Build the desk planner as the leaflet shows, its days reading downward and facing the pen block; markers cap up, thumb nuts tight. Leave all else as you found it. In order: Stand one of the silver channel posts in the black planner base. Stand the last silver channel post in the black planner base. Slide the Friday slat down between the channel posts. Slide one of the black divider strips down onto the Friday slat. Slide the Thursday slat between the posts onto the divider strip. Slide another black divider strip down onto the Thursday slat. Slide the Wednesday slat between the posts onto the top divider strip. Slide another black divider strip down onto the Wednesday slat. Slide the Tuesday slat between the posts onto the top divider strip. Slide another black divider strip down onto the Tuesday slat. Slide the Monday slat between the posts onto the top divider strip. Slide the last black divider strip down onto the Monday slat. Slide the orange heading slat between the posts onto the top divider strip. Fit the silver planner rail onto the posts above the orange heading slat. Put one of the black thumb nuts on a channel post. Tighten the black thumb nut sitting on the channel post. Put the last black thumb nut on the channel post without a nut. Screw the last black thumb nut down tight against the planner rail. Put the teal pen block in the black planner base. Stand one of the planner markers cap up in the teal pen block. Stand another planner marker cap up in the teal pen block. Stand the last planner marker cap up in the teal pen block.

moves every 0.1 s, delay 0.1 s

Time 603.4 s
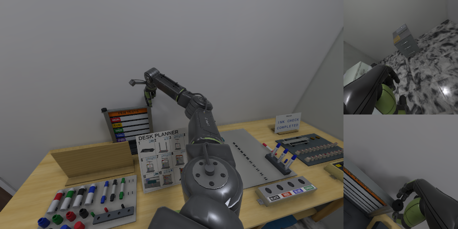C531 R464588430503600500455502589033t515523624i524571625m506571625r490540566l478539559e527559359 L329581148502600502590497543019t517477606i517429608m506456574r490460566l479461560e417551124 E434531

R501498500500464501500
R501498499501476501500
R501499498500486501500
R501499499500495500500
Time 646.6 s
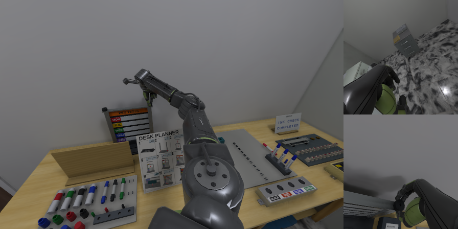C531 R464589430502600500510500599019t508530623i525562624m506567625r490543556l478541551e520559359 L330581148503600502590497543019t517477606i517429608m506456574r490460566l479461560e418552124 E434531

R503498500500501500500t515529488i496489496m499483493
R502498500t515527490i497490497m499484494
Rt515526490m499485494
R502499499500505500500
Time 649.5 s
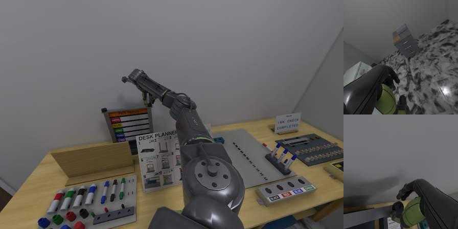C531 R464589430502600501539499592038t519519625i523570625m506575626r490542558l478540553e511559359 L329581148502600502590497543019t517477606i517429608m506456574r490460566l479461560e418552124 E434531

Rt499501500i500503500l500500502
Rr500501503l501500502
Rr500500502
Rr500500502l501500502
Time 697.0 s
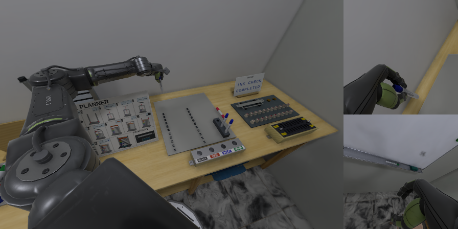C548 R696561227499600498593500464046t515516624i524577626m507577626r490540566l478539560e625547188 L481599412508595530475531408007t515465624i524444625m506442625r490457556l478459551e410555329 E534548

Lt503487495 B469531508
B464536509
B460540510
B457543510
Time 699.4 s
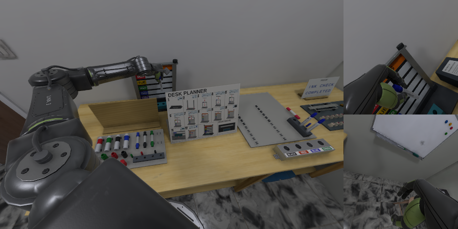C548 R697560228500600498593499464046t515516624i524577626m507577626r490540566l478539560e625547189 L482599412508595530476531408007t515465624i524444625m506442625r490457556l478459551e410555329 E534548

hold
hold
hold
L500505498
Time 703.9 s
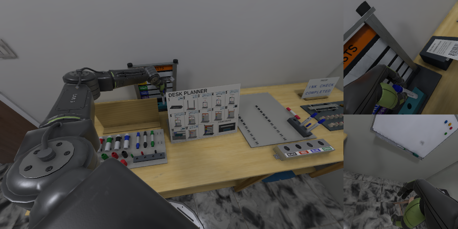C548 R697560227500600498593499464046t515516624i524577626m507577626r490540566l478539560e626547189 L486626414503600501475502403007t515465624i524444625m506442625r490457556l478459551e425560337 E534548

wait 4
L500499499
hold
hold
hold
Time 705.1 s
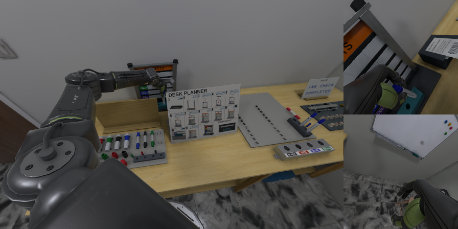C548 R697560228500600498593499464046t515516624i524577626m507577626r490540566l478539560e626547189 L486630414503600501474502403007t515465624i524444625m506442625r490457556l478459551e425561337 E534548

L499504499
hold
hold
hold
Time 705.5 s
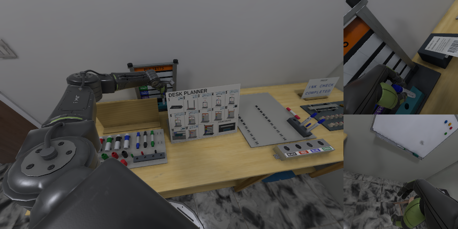C548 R697560228500600498593499464046t515516624i524577626m507577626r490540566l478539560e626547189 L486631414503600501474502403007t515465624i524444625m506442625r490457556l478459551e426562337 E534548

Lt501490497i499505498m499504498
Lt500497499i500502499m500501499
Lt500501500i500499500m500499500
Lt500503500i500497500m501497500
Lt500505500i500495500m500495500
Lt500511500i501486500m500489500r500502504l500500503
Lt500507500i500489500r500501504l500501503
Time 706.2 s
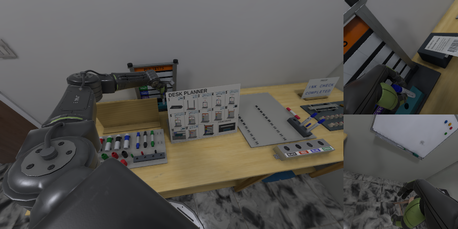C548 R697560228500600498593499464046t515516624i524577626m507577626r490540566l478539560e626547189 L486632414503600501474502403013t515469624i524441625m506439625r490457556l478459551e426562337 E534548

Li499493500m500495501r500502507l501502506
Li499499500r500500504
Lr500500503l500500503
Lr500500502l500500502
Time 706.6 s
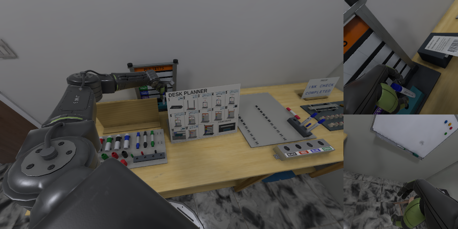C548 R697560228500600498593499464046t515516624i524577626m507577626r490540566l478539560e626547189 L486632414503600501474502403030t515476624i524430625m506430625r490459562l479461557e426562337 E534548

Lr500500502
hold
Lr500501501l501500501
L499497499r500501501
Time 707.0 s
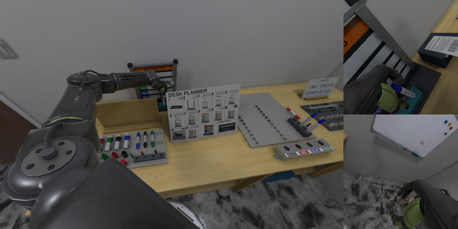C548 R697560227500600498593499464046t515516624i524577626m507577626r490540566l478539560e626547189 L486632414503600501474502403030t515476624i524431625m506431625r490459565l478461559e426562337 E534548

L499490499l500500501
L499481500r500500501
L499474500
L500470497
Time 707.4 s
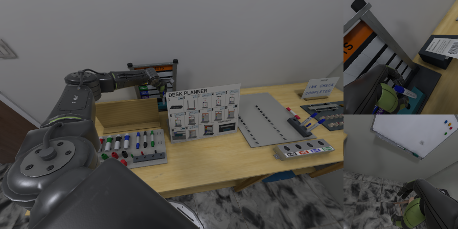C548 R697560227500600498593499464046t515516624i524577626m507577626r490540566l478539560e626547189 L486628414503600501474502403030t515476624i524431625m506431625r490460566l479461560e425561337 E534548

L502472486
L504476474e487487495
L508472466500501500500
L511465464
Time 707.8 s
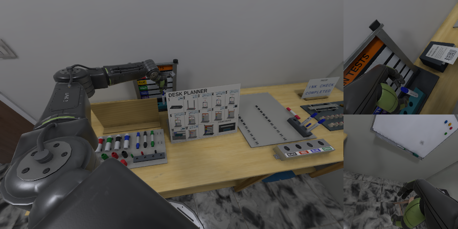C548 R697560227500600498593499464046t515516624i524577626m507577626r490540566l478539560e626547189 L487616408503600501474502403030t515476624i524431625m506431625r490460566l478461560e420556335 E534548

L513453474499503500500
L515444485499504500500
L520441488499506501500
L526444486499508501500
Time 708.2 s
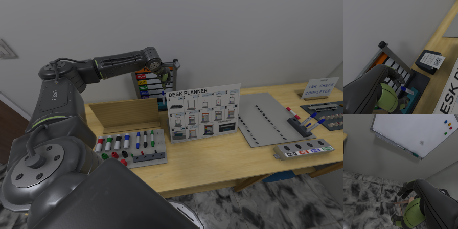C548 R697560228500600498593499464046t515516624i524577626m507577626r490540566l478539560e626547189 L493597398503600501470502405030t515476624i524431625m506431625r490460566l478461560e417551334 E534548

L535456481500511500500e520484509
L544468475500514500500e524486510
L551482471500516501500e531491512
L554493470500517501500e535494512
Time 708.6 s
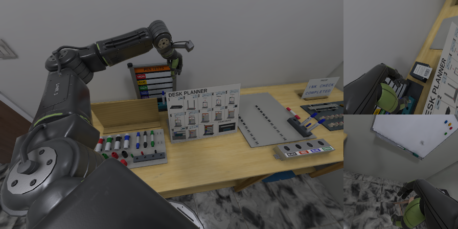C548 R697560228500600498593499464046t515516624i524577626m507577626r490540566l478539560e626547189 L508578389502600501455502411030t515476624i524431625m506431625r490460566l478461560e426544338 E534548

L555499470499517500500e535495510
L555500469499517500500
L554504470500517500500
L552510470500517500500
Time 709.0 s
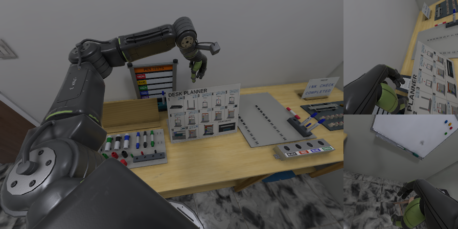C548 R697560228500600498593499464046t515516624i524577626m507577626r490540566l478539560e625547189 L532576376500600500434500425030t515476624i524431625m506431625r490460566l478461560e441542342 E534548

L546523473500515500500
L539536478500512500500e530513502
L528549484500509500500
L519555488500507499500
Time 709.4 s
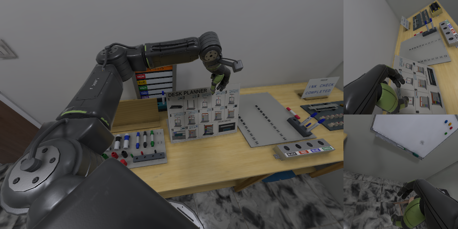C548 R697560228500600498593499464046t515516624i524577626m507577626r490540566l478539560e625547189 L553586365499600500419499442030t515476624i524431625m506431625r490460566l478461560e457545344 E534548

L512555491500505499500
L508548494500503499500
L506536495500502499500e509517498
L504523496e506510498
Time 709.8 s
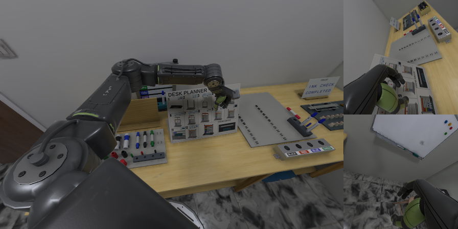C548 R697559228500600498593499464046t515516624i524577626m507577626r490540566l478539560e625547189 L561609360499600500414499449030t515476624i524431625m506431625r490460566l478461560e462557344 E534548

L502511498500501500500e505504499
hold
L498498500
hold
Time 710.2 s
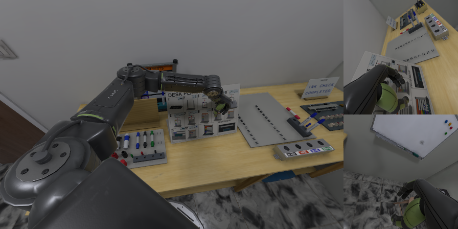C548 R697560227500600498593499464046t515516624i524577626m507577626r490540566l478539560e625547189 L562617359499600500413499450030t515476624i524431625m506431625r490460566l478461560e464560344 E534548

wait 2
L498499500
hold
L498498500
hold
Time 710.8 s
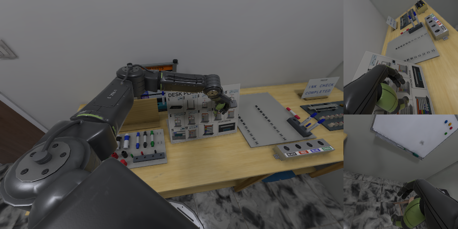C548 R697560228500600498593499464046t515516624i524577626m507577626r490540566l478539560e625547189 L562616360499600500413499450030t515476624i524431625m506431625r490460566l478461560e464560344 E534548

hold
hold
B501498500
B506494499
B512487497
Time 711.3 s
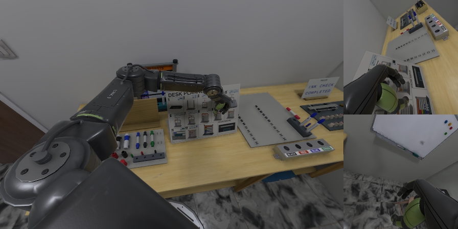C548 R697560228500600498593499464046t515516624i524577626m507577626r490540566l478539560e625547189 L562616360499600500413499450030t515476624i524431625m506431625r490460566l478461560e464559344 E534548

B519480496
B525474495
B531468494
B535463492
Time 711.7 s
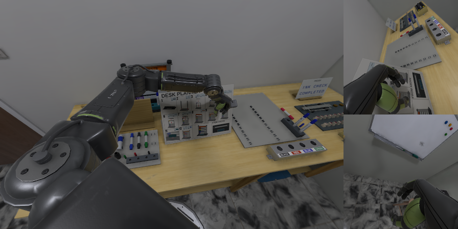C548 R697560228500600498593499464046t515516624i524577626m507577626r490540566l478539560e627547190 L563616360500600500413499450030t515476624i524431625m506431625r490460566l478461560e466560344 E534548

B539458492
L499499499 B541455491
B544453491
B546451490
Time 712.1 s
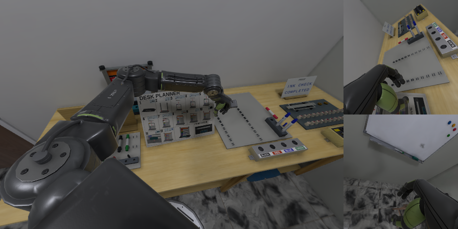C548 R697560228500600498593499464046t515516624i524577626m507577626r490540566l478539560e626547189 L562616360499600500413499450030t515476624i524431625m506431625r490460566l478461560e465560344 E534548

B547450490
B546450490
B545452491
B544454491
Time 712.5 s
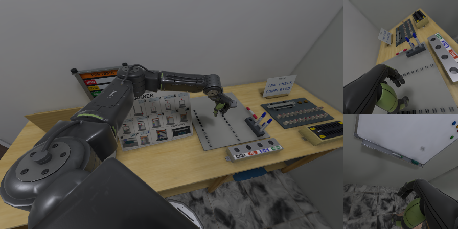C548 R697560228500600498593499464046t515516624i524577626m507577626r490540566l478539560e625547189 L562616360499600500413499450030t515476624i524431625m506431625r490460566l478461560e464559343 E534548

B541457491
B537460492
B533464493
B528470494
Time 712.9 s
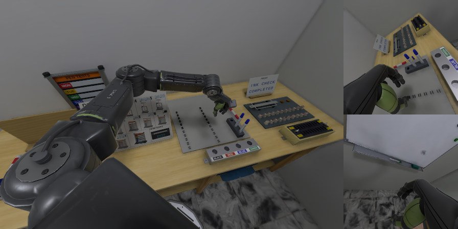C548 R696560227500600498593499464046t515516624i524577626m507577626r490540566l478539560e624547188 L561616360499600500413499450030t515476624i524431625m506431625r490460566l478461560e463559344 E534548

B522476495
B516483496
B510490498
B504496499
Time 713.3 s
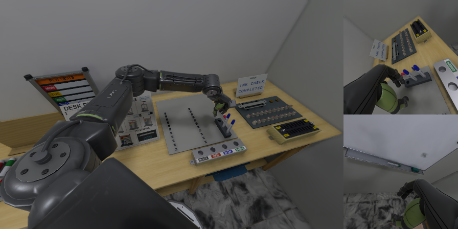C548 R696561227500600498593500464046t515516624i524577626m507577626r490540566l478539560e623547188 L561616360499600500413499450030t515476624i524431625m506431625r490460566l478461560e461559344 E534548

hold
hold
hold
hold
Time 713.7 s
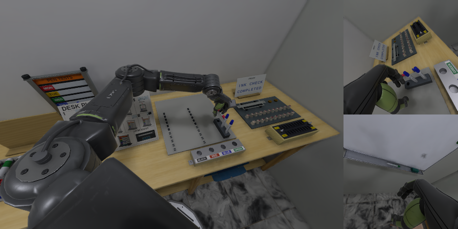C548 R696560227500600498593499464046t515516624i524577626m507577626r490540566l478539560e625547189 L561616360499600500413499450030t515476624i524431625m506431625r490460566l478461560e464559344 E534548

hold
hold
hold
hold
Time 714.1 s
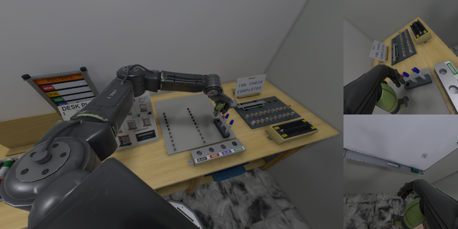C548 R697560228500600498593499464046t515516624i524577626m507577626r490540566l478539560e625547189 L562616360499600500413499450030t515476624i524431625m506431625r490460566l478461560e464559344 E534548

hold
L506494501
L515490504
L525493508
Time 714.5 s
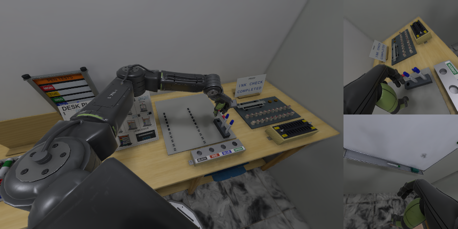C548 R697560227500600498593499464046t515516624i524577626m507577626r490540566l478539560e625547189 L563615360499600500413499450030t515476624i524431625m506431625r490460566l478461560e465559344 E534548

L532500509
L529504508
L520504506501500499500
L509502503
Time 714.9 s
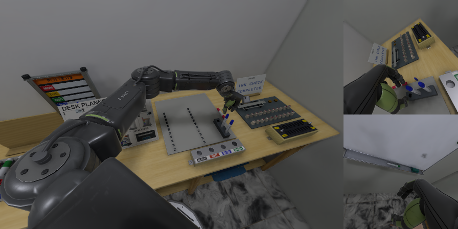C548 R697560228500600498593499464046t515516624i524577626m507577626r490540566l478539560e625547189 L575615364499600499413499450030t515476624i524431625m506431625r490460566l478461560e478560341 E534548

hold
L498499500
hold
L499501500
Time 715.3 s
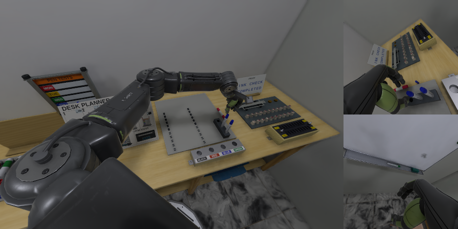C548 R696560228500600498593499464046t515516624i524577626m507577626r490540566l478539560e625547189 L578616365500600500413500450030t515476624i524431625m506431625r490460566l478461560e481561340 E534548

L499506500
L499512501
L498516501
L498517501
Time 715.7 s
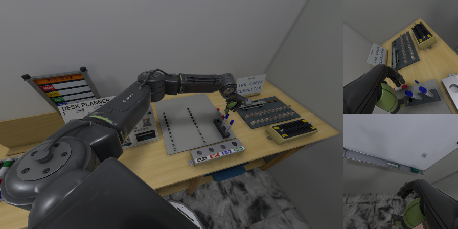C548 R697560228500600498593499464046t515516624i524577626m507577626r490540566l478539560e625547189 L578619365500600500413500450030t515476624i524431625m506431625r490460566l478461560e481562340 E534548

L498517500
L498517499e504507497
L499516499e505506497
L499515500
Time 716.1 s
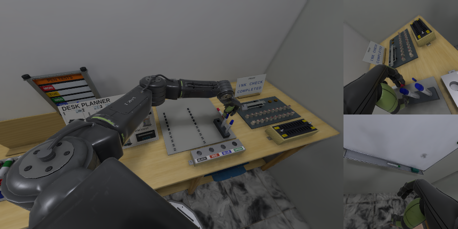C548 R697560228500600498593499464046t515516624i524577626m507577626r490540566l478539560e625547189 L578627365500600500413500450030t515476624i524431625m506431625r490460566l478461560e482566339 E534548

L499513500
L498509500
L498504499
L498500499
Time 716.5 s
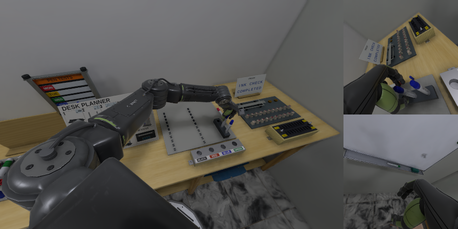C548 R697560228500600498593499464046t515516624i524577626m507577626r490540566l478539560e625547189 L578633366500600500413500450030t515476624i524431625m506431625r490460566l478461560e483569338 E534548

hold
hold
Lt500496501i500505500m500505500
hold
Lt500496500i500505500m500506500
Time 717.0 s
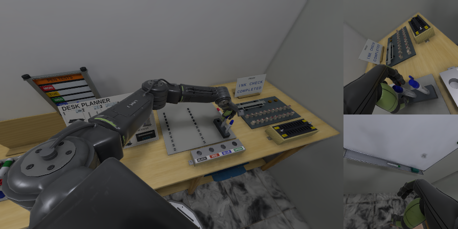C548 R697560228500600498593499464046t515516624i524577626m507577626r490540566l478539560e625547189 L578633366500600500413500450026t515474624i524433625m506433626r490460566l478461560e483569338 E534548

Lt500495500i500505500m500506500
Lt500495500i500505500m500506500
Lt500496500i500505500m500506500
Lt500495500i500505500m500506500
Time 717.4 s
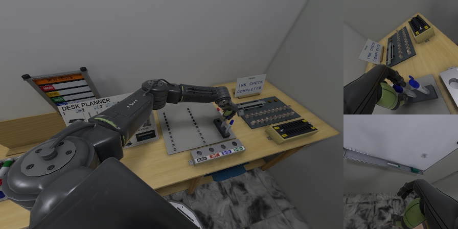C548 R697560228500600498593499464046t515516624i524577626m507577626r490540566l478539560e625547189 L578633366500600500413500450013t515468625i524440625m506441626r490460566l478461560e483569338 E534548

Lt500495500i500505500m500506500
Lt500499500i500506500m500501500
Lt500494498i499502499m500503498
Lt501488496i499503498m500505497r500500497l501500498
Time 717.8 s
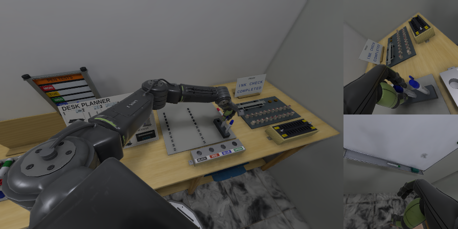C548 R697560228500600498593499464046t515516624i524577626m507577626r490540566l478539560e625547189 L578633366500600500413500450009t515468625i524444626m506444626r490460566l478461560e483569338 E534548

Lt502484495i499504498m499507497
Lt501488496m499506497r500500497l501500497
Lt501490497r500500497l501500497
Lr500500497
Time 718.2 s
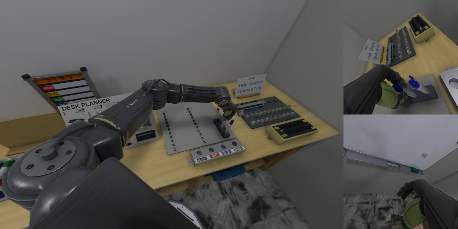C548 R697560228500600498593499464046t515516624i524577626m507577626r490540566l478539560e625547189 L578633366500600500413500450007t515465624i524443626m506444626r490460563l479461557e483569338 E534548

Li498505498r500500497l500500498
Lr500500497l500500498
L499496500
L499491500t500490497m500505498r500499497l500499498
